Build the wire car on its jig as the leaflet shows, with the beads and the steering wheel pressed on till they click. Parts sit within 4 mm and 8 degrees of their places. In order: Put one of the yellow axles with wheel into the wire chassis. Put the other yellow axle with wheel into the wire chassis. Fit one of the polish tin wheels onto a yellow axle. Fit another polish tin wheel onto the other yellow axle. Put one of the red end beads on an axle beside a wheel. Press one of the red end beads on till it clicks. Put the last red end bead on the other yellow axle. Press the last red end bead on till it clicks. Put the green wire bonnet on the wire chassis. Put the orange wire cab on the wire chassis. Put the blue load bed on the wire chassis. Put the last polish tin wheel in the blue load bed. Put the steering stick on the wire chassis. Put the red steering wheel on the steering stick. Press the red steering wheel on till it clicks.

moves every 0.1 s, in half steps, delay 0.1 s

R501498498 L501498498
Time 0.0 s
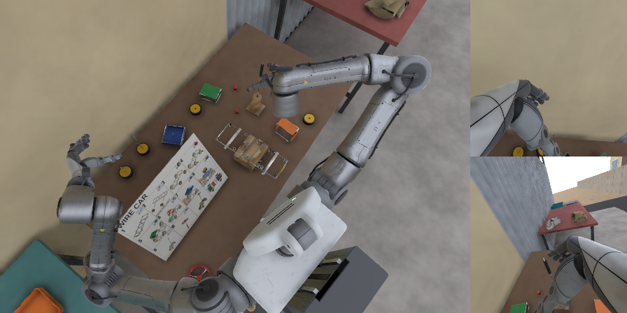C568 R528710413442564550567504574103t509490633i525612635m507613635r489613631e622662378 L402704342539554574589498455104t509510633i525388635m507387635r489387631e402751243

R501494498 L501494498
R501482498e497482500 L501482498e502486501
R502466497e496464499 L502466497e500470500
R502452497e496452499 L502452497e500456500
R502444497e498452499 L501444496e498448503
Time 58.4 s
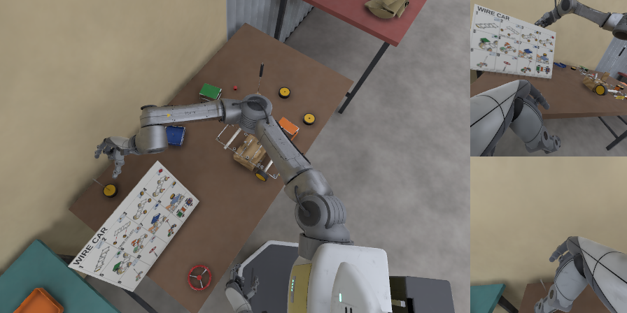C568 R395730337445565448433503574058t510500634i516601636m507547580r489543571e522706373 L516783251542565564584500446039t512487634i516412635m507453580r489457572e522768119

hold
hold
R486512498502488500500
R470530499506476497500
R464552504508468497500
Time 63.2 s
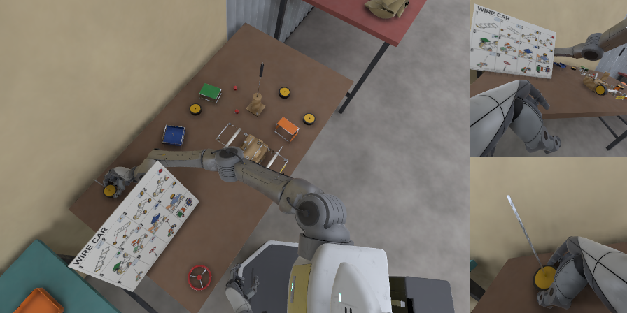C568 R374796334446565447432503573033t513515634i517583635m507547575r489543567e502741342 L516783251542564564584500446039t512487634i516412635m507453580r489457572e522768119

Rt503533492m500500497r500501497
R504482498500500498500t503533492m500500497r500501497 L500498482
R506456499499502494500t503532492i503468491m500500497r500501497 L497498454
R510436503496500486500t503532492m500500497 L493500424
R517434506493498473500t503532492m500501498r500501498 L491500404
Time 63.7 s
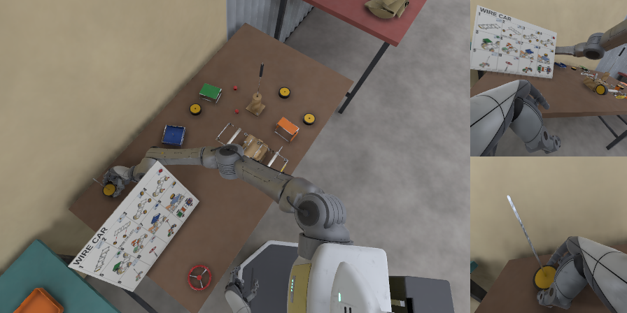C568 R375791335447567447433505574033t513516634i517583635m507547570r489545562e503736347 L515783245542565564584500446039t512487634i516412635m507453580r489457572e522762110

R521438508492498465500t503532493m500501498 L490500392
R521442508489498461500t503532493m500501499r500502499 L489500391
R521444508489498461500t503532493 L488500399
R519438510489498459500t503532492 L490500413
R521426508490502463500t503532492 L493500438
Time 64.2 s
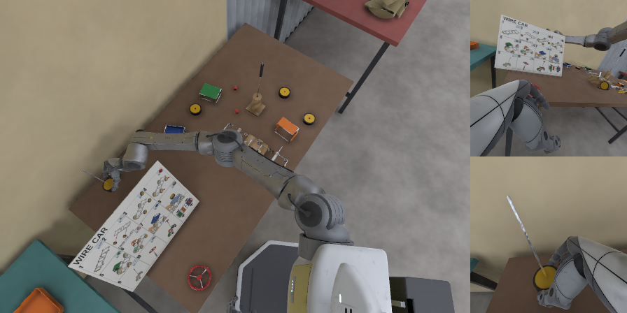C568 R379779337466574442437528572034t513516634i516583635m507548568r489547560e500725351 L513783222541565564584500446039t512487634i516412635m507453580r489457572e522739090

R521406504488506467500t503532493 L499500470
R516394496492514479500t503532493e483442506
R509384489497520494500t503532493e494448515
R504384479501526506500t503532492
R501382478503528512500t503532492
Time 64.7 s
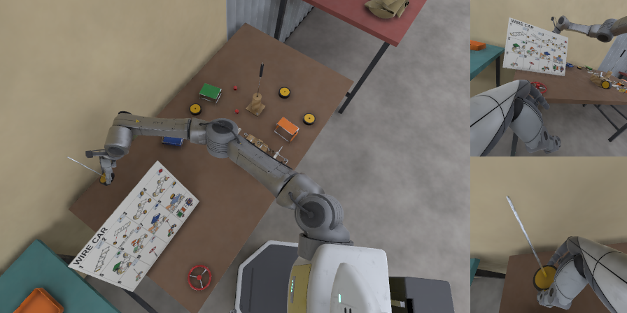C568 R383753336474575439453545576034t513516634i516583635m507548568r489547560e496707355 L512783214542564564584500446039t512487634i516412635m507453580r489457572e521728085

R504388469504530514500t503532493
R511392458501530510500t503532493
R523406441498530504500t503532493
R537424423495530494500t503532492
R548448410490530487500t503532492
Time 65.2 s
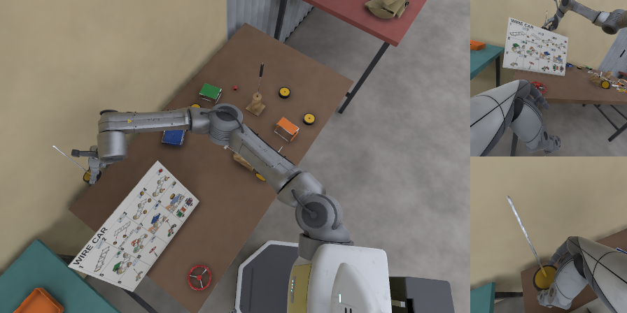C568 R384729328454573449470541586034t513516634i516583635m507548568r489547560e497697359 L512783214542564564584500446039t512487634i516412635m507453580r489457572e521728085

R555466403488526481500t503532493e469490471
R559480401486522480500t503532493e464496466
R561486398485522478500t503532493
R561488400485522476500t503532492
R561486400485522476500t503532492e461488458
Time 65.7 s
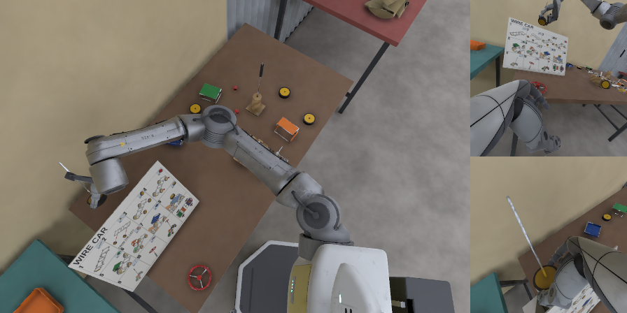C568 R398721305452574454497552586034t513516634i516583635m507548568r489547560e491693353 L512783214542564564584500446039t512487634i516412635m507453580r489457572e521728085

R563486398485520478500t503532493e463464460
R563486400485520478500t503532493e468446463
R563484402485522476500t503532493e471440461 Le496498502
R563484402483522476500t503532492e473438461
R561488402483522476500t503532492e471458455
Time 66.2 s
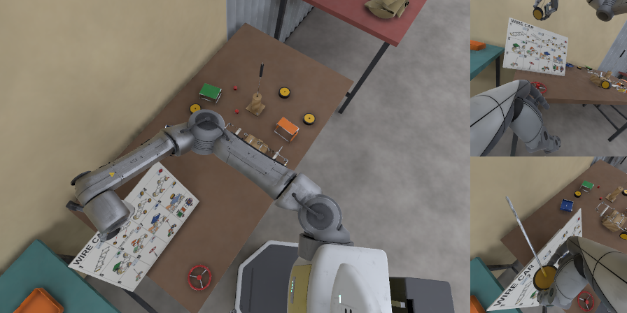C568 R415717278457577454527560575033t513516634i516583635m507548568r489547560e482680342 L512783214542564564584500446039t512487634i516412635m507453580r489457572e521728085

R561486402483522478500t503532493e470466451
R561490404483522476500t503532493e470476449
R560498409483522474500t503532493e472494453
R553508417483524474500t503532492e473520457
R548522428481526474500t503532492e478536466
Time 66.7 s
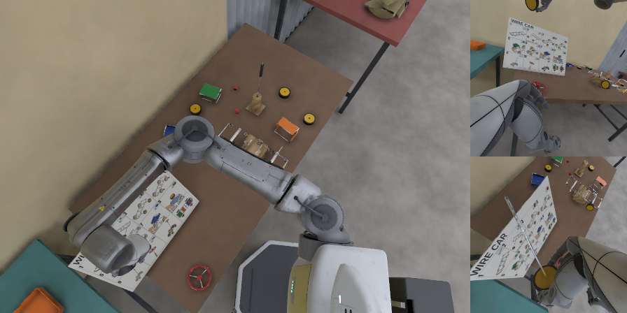C568 R430716254462579452554561558033t513516634i516583635m507548568r489547560e475676331 L512783213542564564584500446039t512487634i516412635m507453580r489457572e521728085

R543530437481526474500t502532493e483542474
R538538445481526474500t502532493e488548481
R535542452481524476500t502532493e490554483
R533546458481526476500t502532492e495560491
R532548460481526476500t502532492e499564494
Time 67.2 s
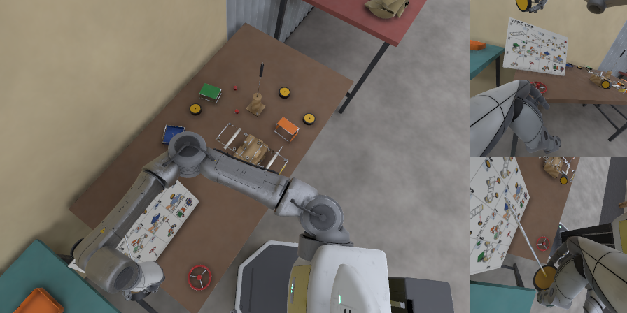C568 R439725239467579449577554534034t513516634i516583635m507548568r489547560e473688326 L512783213542564564584500446039t512487634i516412635m507453580r489457572e521728085

R530552462481526476500t502532493
R528550463481526476500t502532493
R528552465481526476500t502532493
R530552464481526476500t502532492
R530552462481526476500t502532492
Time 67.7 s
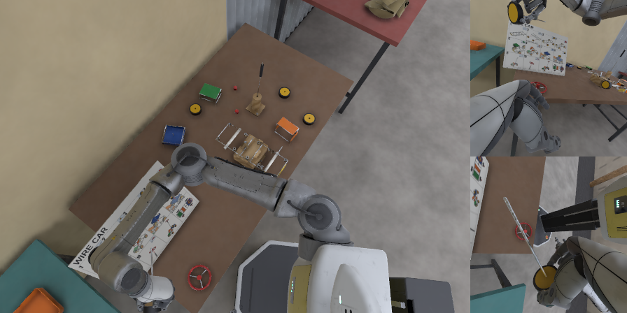C568 R446737230470578445591541509034t513516634i516583635m507548568r489547560e473701326 L512783213542564564584500446039t512487634i516412635m507453580r489457572e521728085

R528548467483524478500t502532493
R525542471486522480500t502532493
R518528478488516485500t502532493
R509512491t502532492
R504502500t502532492
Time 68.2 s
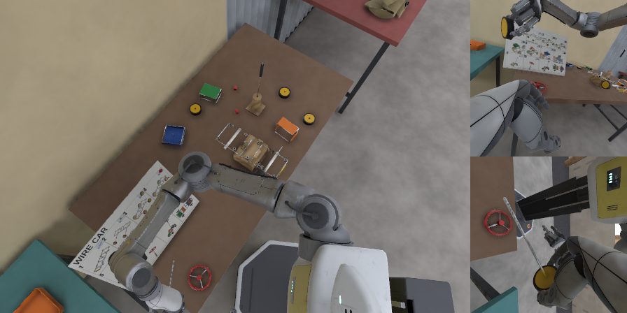C568 R452749221473576441596522485034t513516634i516583635m507548568r489547560e477716325 L512783213542564564584500446039t512487634i516412635m507453580r489457572e521728085

Rt502532493
Rt502532493
Rt502532493
Rt502532492
R503500506t502532492 L502498504
Rt502532493 L505500505
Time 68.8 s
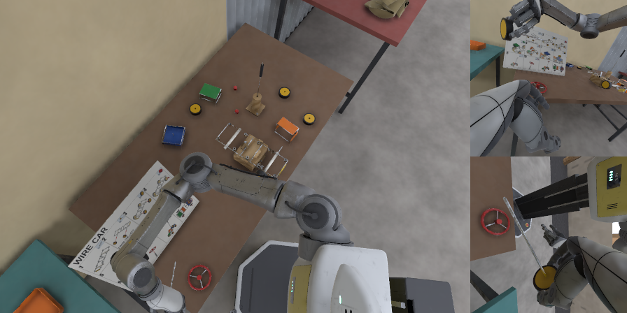C568 R452749221473576441596522485033t513516634i516583635m507548568r489547560e477716326 L512783213542564564584500446039t512487634i516412635m507453580r489457572e521728085

Rt502532493
Rt502532493
R502498502t502532492
Rt502532492
Rt502532492 B500496496
Rt502532493 B500487484
Rt502532493 B500474469
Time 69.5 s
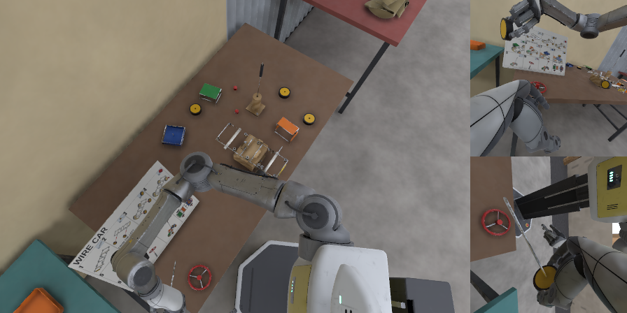C568 R452749223473576441596522484033t513516634i516583635m507548568r489547560e479716330 L512784215542564564584500445039t512487634i516412635m507453580r489457572e519729088

Rt502532493 B499461454
Rt502532492 B498451443
Rt502532492 B497443433
Rt502532493 B497438426
Rt502532493 B496436423
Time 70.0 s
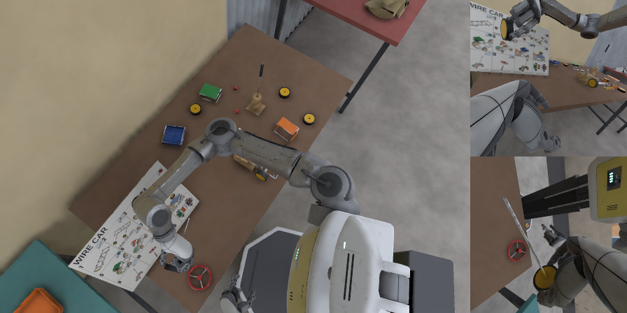C568 R458749270462576447591522466034t513516634i516583635m507548568r489547560e508716372 L516784250554564555572500430039t512487634i516412635m507453580r489457572e497729128

Rt502532493 B496437424
Rt502532492 B496439427
Rt502532492 B497445434
Rt502532493 L502498499 B498454445
Rt502532493 B499465458
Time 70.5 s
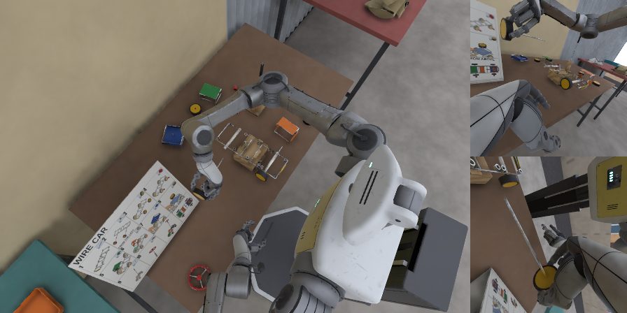C568 R478749323451576457581522446034t513516634i516583635m507548568r489547560e545716407 L529784291565565541554500416039t512487634i516412635m507453580r489457572e484729170

Rt502532493 B500477472
Rt502532492
Rt502532492
Rt502532493
Rt502532493
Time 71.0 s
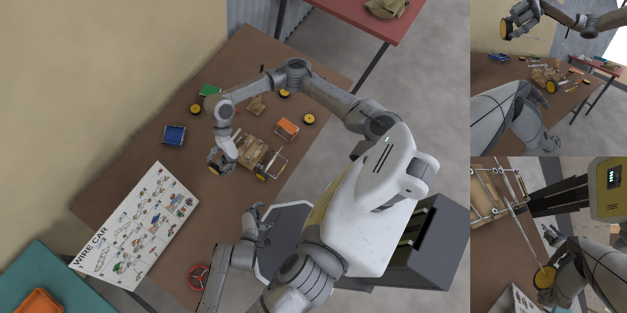C568 R488749341447576461576522439034t513516634i516583635m507548568r489547560e562716419 L537783305568565535546500411039t512487634i516412635m507453580r489457572e480729189

Rt502532493
Rt502532492
Rt502532492
Rt502532493
Rt502532493
